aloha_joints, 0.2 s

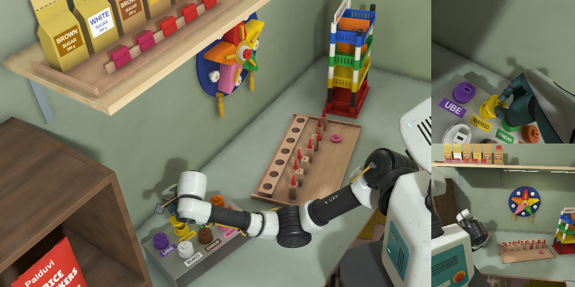R joints 38 16 86 -16 -99 46, 550 -422 152, 0 -1 -100, 52 -85 0, 1, tips 16 36 124, 16 60 125, 6 45 63, -11 43 56, -22 42 51. Torso joints 355. Base. Camera 467 575 1250, -5 -76 -65, -98 15 -10
[0.656, 0.275, 1.509, -0.283, -1.725, 0.800, 0.01, 0.016, 0.036, 0.124, 0.016, 0.060, 0.125, 0.006, 0.045, 0.063, -0.011, 0.043, 0.056, -0.022, 0.042, 0.051, 0.355, 0.000, 0.000, 0.000]

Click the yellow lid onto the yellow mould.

[0.655, 0.276, 1.511, -0.281, -1.725, 0.801, 0.00, 0.017, 0.047, 0.121, 0.017, 0.049, 0.122, 0.006, 0.045, 0.063, -0.011, 0.043, 0.056, -0.021, 0.041, 0.052, 0.355, 0.000, 0.001, 0.014]
